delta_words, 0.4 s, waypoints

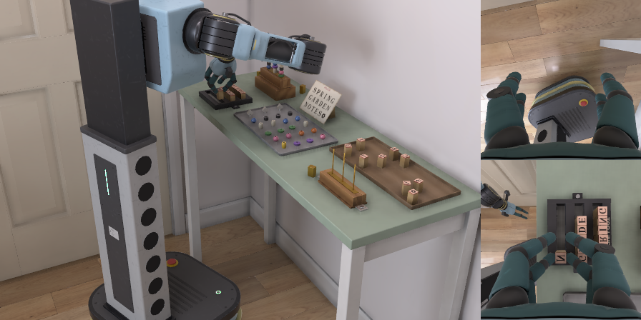R -84 735 1919, -21 88 43, 90 0 44, 13, tips 19 -15 131, 19 15 131, -19 15 131, -19 -16 131. L -452 1162 1970, 0 100 0, 96 0 30, 112, tips 19 66 131, 19 -66 131, -19 -66 131, -19 66 131. Base. Camera 1626, -1 47 88, 100 1 0

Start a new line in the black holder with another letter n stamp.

R right 1 down 1 near 1 open 1t500500500i500501500m500495498r500505499 L right 0 B500500500
